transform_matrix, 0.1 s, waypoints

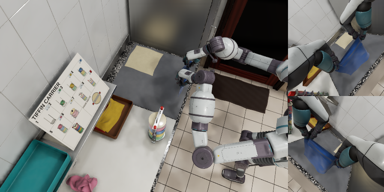R 729 -160 241, 10 0 -100, 96 27 9, 0, tips 16 49 154, 26 64 155, 6 66 155. L 729 -3 239, 11 0 -99, -93 35 -10, 0, tips 20 -48 153, 29 -64 155, 5 -62 155. Base. Camera 629 892 1519, 20 -47 -86, -92 -39 0
right matrix: -0.268 0.959 0.098 0.729 0.963 0.269 0.000 -0.160 -0.026 0.094 -0.995 0.241; gripper: 0.000; thumb: 0.016 0.049 0.154; index: 0.026 0.064 0.155; middle: 0.006 0.066 0.155
left matrix: -0.347 -0.931 0.109 0.729 -0.937 0.349 0.000 -0.003 -0.038 -0.102 -0.994 0.239; gripper: 0.000; thumb: 0.020 -0.048 0.153; index: 0.029 -0.064 0.155; middle: 0.005 -0.062 0.155
base: 0.000 0.000 0.000

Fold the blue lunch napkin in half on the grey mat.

right matrix: -0.257 0.961 0.098 0.730 0.966 0.257 0.017 -0.161 -0.009 0.099 -0.995 0.241; thumb: 0.025 0.077 0.144; index: 0.028 0.045 0.147; middle: 0.007 0.058 0.150
left matrix: -0.346 -0.932 0.108 0.729 -0.937 0.349 0.004 -0.002 -0.041 -0.100 -0.994 0.238; thumb: 0.024 -0.072 0.144; index: 0.029 -0.047 0.148; middle: 0.007 -0.054 0.150
